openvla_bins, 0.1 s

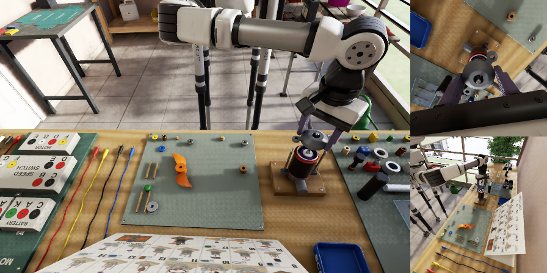R 261 2 504, 6 67 74, -67 -52 53, 59. Base. Camera 582, -6 -67 -74

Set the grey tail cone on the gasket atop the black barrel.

129 132 133 128 128 128 124 128 128 128
